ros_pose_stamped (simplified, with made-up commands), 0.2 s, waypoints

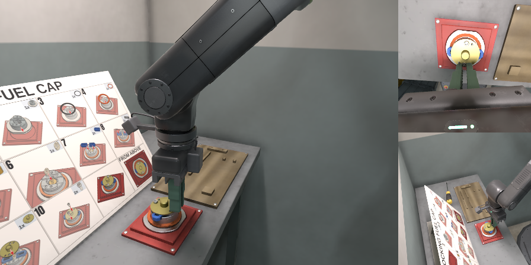R 547 143 50, 0 0 -100, 35 -94 0, 8. Base. Camera 295 455 344, 51 -78 -35, -83 -56 2
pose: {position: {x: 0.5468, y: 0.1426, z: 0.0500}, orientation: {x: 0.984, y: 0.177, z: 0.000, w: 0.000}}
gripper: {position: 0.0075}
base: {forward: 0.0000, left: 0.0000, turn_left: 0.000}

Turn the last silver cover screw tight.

pose: {position: {x: 0.5465, y: 0.1461, z: 0.0503}, orientation: {x: 0.998, y: -0.070, z: 0.002, w: 0.001}}
gripper: {position: 0.0049}
